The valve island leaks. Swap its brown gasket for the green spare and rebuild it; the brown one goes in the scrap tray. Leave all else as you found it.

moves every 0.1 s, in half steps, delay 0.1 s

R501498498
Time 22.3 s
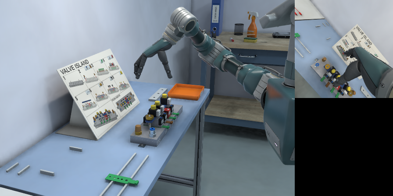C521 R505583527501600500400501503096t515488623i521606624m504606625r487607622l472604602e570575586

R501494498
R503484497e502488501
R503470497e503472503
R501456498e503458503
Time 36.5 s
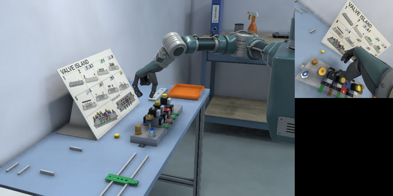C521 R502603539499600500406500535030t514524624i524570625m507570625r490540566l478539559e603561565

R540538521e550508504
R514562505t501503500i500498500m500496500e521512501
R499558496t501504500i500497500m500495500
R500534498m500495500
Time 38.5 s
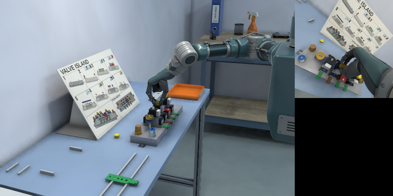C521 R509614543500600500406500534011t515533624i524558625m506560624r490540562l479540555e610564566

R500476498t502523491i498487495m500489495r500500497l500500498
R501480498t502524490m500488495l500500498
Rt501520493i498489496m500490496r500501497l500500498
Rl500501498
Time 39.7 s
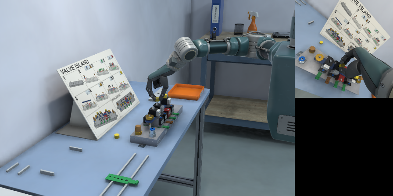C521 R508609543500600500406500534010t515534624i524557625m506562625r490542556l478542551e608563565

R426498494t501509497m500492497
R416542495i499496498m500493497
R420578496e430530483
R429592496t501511497e437532481
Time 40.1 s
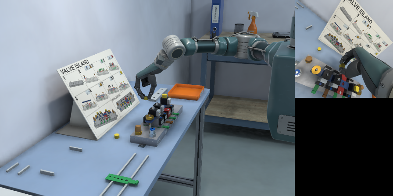C521 R491615542501600499406501534011t515533624i524557625m506561625r490543556l478542551e593566563

R435596496t501512497i498495499m500493497
R439592497t501513496
R458580496t501512496
R477564498
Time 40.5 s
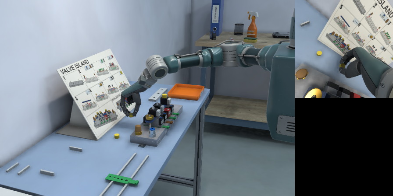C521 R479633542501600500406501534011t515533624i523558625m506561625r490543556l478542551e581573558

R493540498
R500520498t500507498i499497499m500495498
R501508498t500502499i500499499m500498499
R500504498t500499500i500501500m500501500
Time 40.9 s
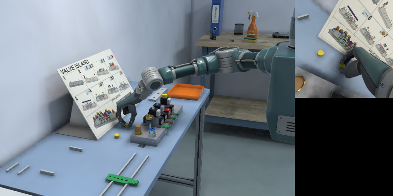C521 R478639542500600500406500534012t515532624i523558625m506561625r490543556l478542551e580576557

Rt500499500i500501500m500501500
Rt500499500i500502500m500502500
Rt500498500i500503500m500503500
Rt501495500i500508500m500506500r500499501l500499501
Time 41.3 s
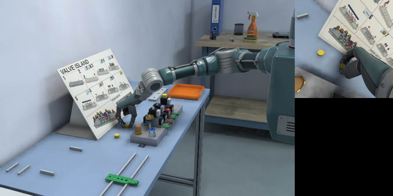C521 R478640542500600500406500534016t514531624i524560625m506563625r490543556l478542551e580576557

Rt501493500i500510500m500507500r500500503l500500503
Rt500495500i500507500m501504500r500499505l500498505
R501488498r500497505l500499503
R501462498r500498505l501498505
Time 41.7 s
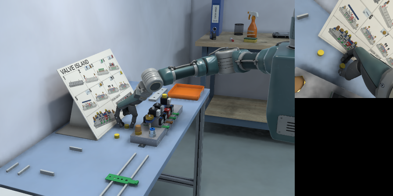C521 R478639542500600500406500534030t515524624i524569625m506570625r490542561l478540555e580576557

R509436502r500499504l501499503e509468510
R530416513l501499503
R552412526r500500502
R567414534l500500501
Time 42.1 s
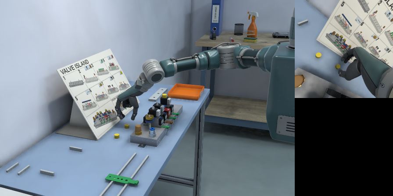C521 R481626544500600500406500534030t515524624i524569625m507570625r490541565l479539559e586569561

R574422539r500500501
R577426542
R581432543
R586442546
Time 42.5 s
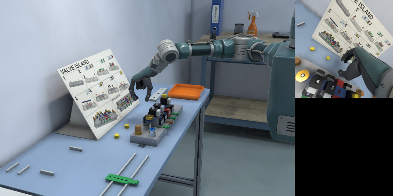C521 R499609554500600500406500534030t515524624i524569625m507570625r490540566l478539559e603563565

R589454547e595478507
R584474546
R568502538
R536544520
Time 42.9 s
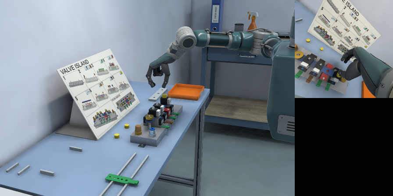C521 R514602563500600500406500534030t515524624i524569625m507570625r490540566l478539559e621560565

R511566503t500503500i500496500m500496500
R499556496t500504500m500495500
R499532496i500496500
Rt500503500i500497500m500497500
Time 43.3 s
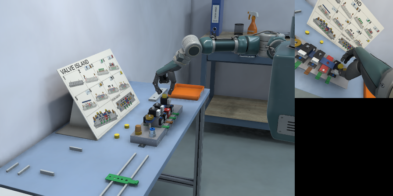C521 R517614565500600500406500534023t515527624i524566625m507565625r490540566l478539559e622563565

Rt501500500i500499500m500499500
Rt501510498i499495499m499495499r500500499l501500499
Rt500502500i500497500m500497500r500500501l501500500
Rt500502500i500496500m500496500
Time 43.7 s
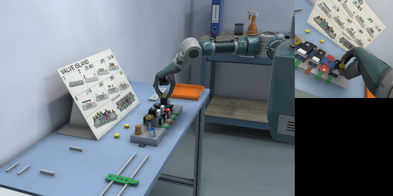C521 R517614564500600500406500534016t515531623i523562625m506562625r490540565l479539559e623563565

Rt500496501i501497501m500501501r500500501l500500501
R501500498i500496500m500501500
Ri500495500
R501500498t500504499i499497499m500497499
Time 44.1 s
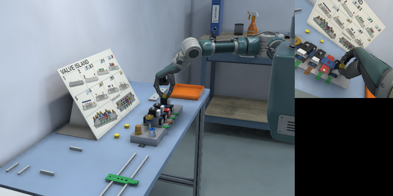C521 R517614564500600500406500534017t515528624i524559626m506563626r490540566l479539560e623563565

Rt501518495i498492497m500491497r500500498l500500498
Rt503529489i497486494m499486494r500500497l501500497
Rt502525491
Rt501520493i498489496m499490496r500500497l501501497
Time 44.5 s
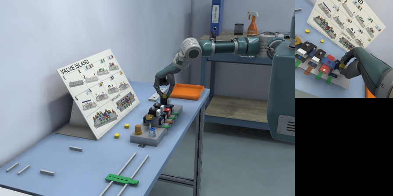C521 R517614564500600500406500534010t516533623i524557625m506560625r490540564l479539557e623563565

Rr500500497
Rr500500497l500500498
R501496498m500490495r500500497l500500498
R501488498
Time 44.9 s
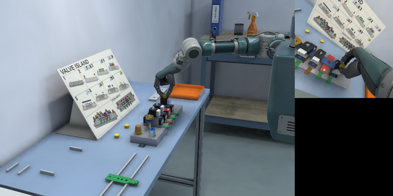C521 R517614564500600500406500534010t515533624i524557625m505560625r490540560l479540555e623563565

R501480498r500501497l500501498
R501476498t502523491i498488495m500488494l500501498
R501480498r500501498
Rt501520493i498490496m500490496r499501498l500501498
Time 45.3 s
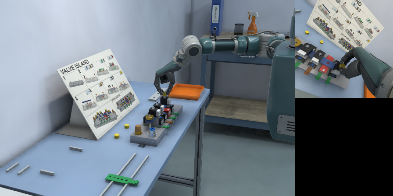C521 R517611565500600500406500534010t516533624i524556625m505560625r490541558l479541552e623562565

Rm500490495
Rr499501499l500501499
R501498496
hold
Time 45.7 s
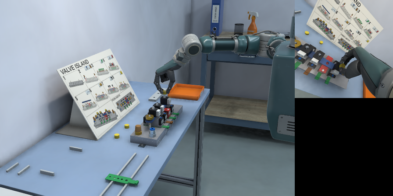C521 R517611565500600500406500534010t515533624i524556625m506560625r490542556l478542551e623562565

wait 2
R501496498t502518494i498492497m500490496r500501500
R497490497t501515495i498494498m500492497
R476474496t501513496i498495498m500493497
R451468496t501511497m500494497
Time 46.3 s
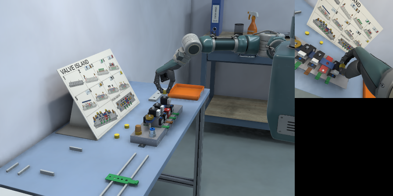C521 R516609564500600500406500534011t515533624i524557625m506560625r490543556l478542551e621562565

R429500496t500510497i499495498e428502502
R418544494t500509497e419512498
R420578496t501510497m500495498e420524494
R427592496t501511497m500494498
